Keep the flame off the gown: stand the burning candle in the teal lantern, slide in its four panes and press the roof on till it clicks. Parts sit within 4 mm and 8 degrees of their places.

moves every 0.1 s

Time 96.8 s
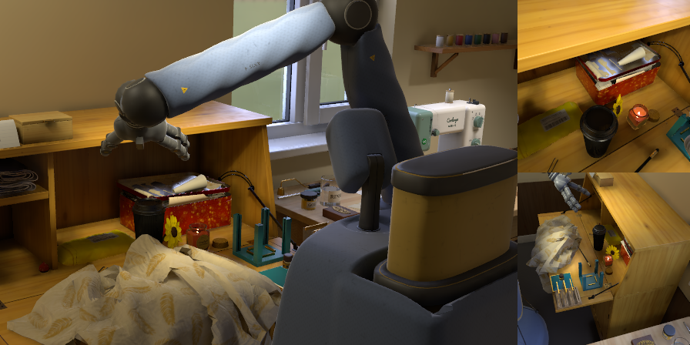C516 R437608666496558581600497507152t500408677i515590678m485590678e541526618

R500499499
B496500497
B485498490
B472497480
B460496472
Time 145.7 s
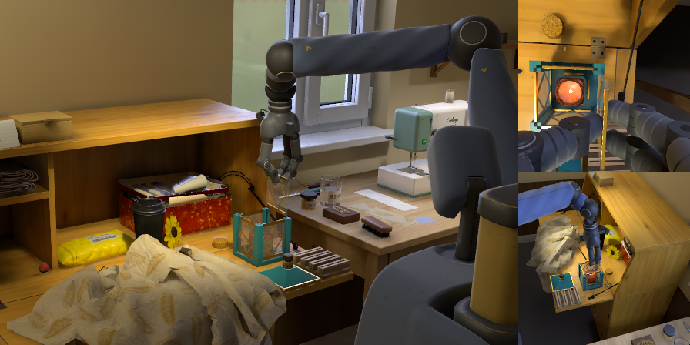C516 R516635713502599511581492559000t500490676i515509678m485509678e616541656

R500503498
R500503497
R500502499498500499500
R499502501496500498500
R496503502496500497500
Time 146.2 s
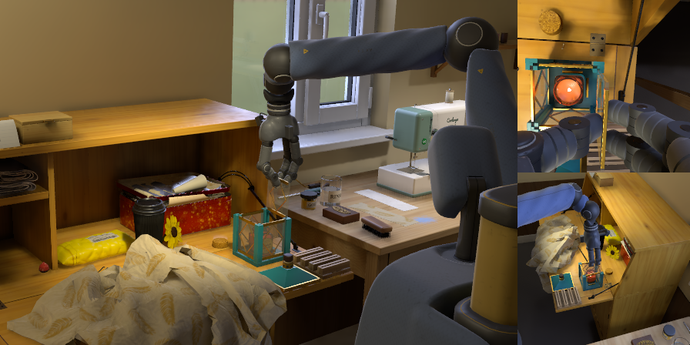C516 R516637713505600508580491559000t500490676i515509678m485510678e614542656

R496503502497500497500
R498501501498500498500
hold
hold
R500506498
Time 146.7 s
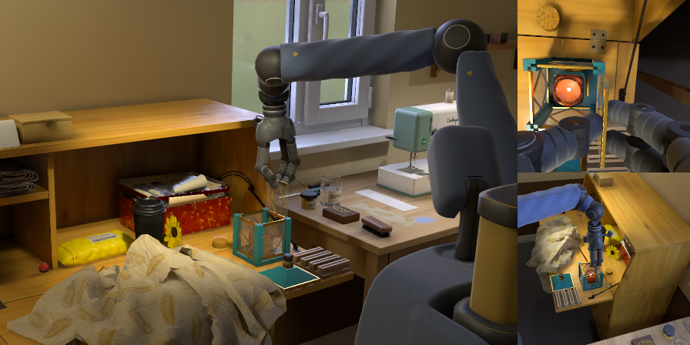C516 R516639714507600505580491559000t500490676i515509678m485509678e609543656

R499515498
R499522499
R499525499
R500527498
R500527498
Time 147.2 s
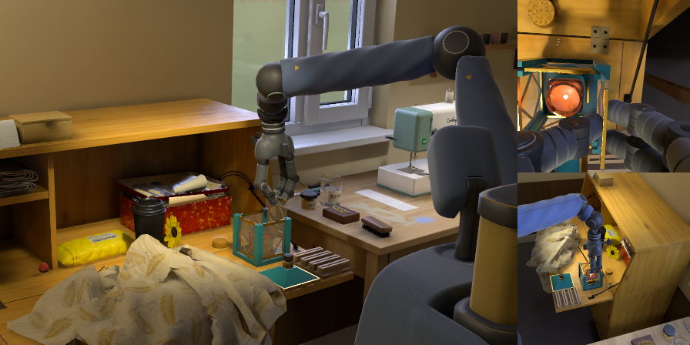C516 R515651714508600505580491559000t500490676i515509678m485510678e610548663

R499523499
R499519499500500500500
R500513498
R500507498t500514494i500488495m500490496
R500503499t500505498i500496499m500496499
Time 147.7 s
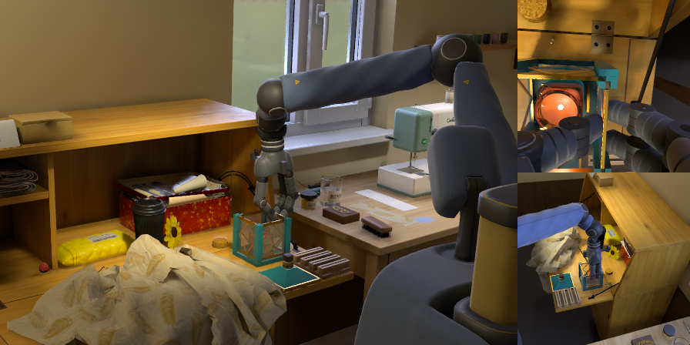C516 R515661714508600505580491559000t500490676i515509678m485510678e611552668

R500501499t500499500i500501500m500501500
Rt500498500i500502500m500502500
Rt500497500i500503500m500503500
Rt500496500i500504500m500504500
Rt500495500i500505500m500505500
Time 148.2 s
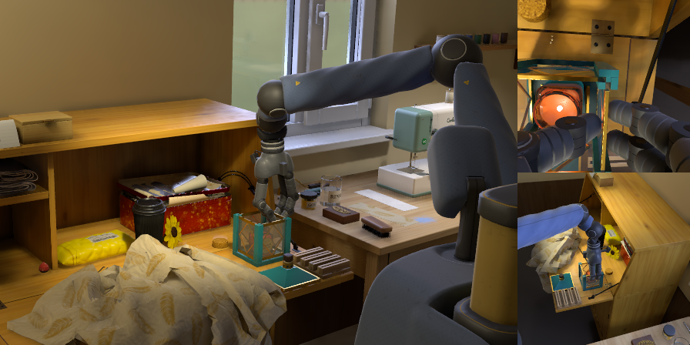C516 R515662714508600505580491559004t500486676i515512678m485513678e611553668

hold
R499491498m500502500
R500483496501501500500
R501480489504502502500
R502482481507503505500t500496500i500504500m500504500
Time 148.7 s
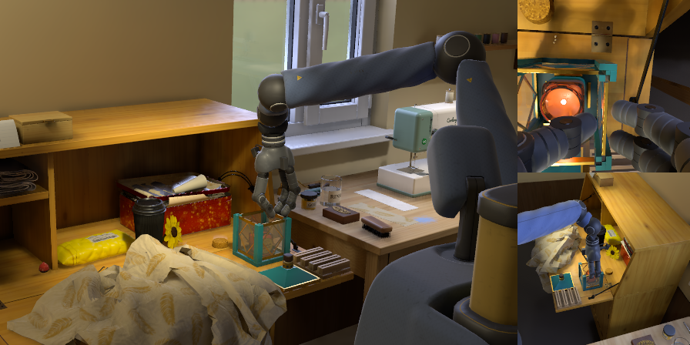C516 R515657712506600507581490558011t500482676i515516678m485516678e613550666

R504484471511504507500t500488500i500513500m500513500
R505487462515505508500t500487500i500514500m500514500e537486488
R505492453518507511500t500490500e536485484
R506497447520508513500
R507500446520508513500
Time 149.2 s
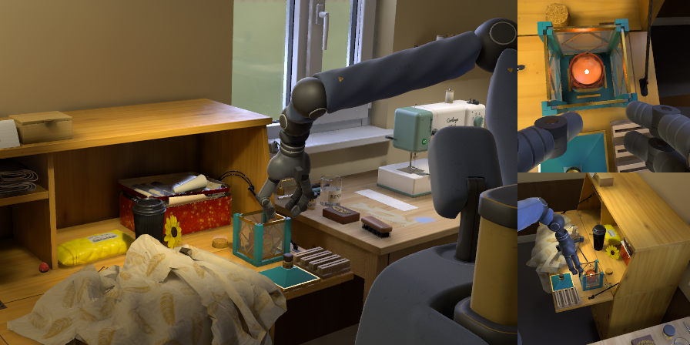C516 R518651694492594533588491547038t500469677i515530678m485530678e632542658

R507502448520508512500e500481471
R505508454517507511500e485481469
R504513461514506509500e475485472
R504518472510505506500e470492480
R503520482507503504500e471497487
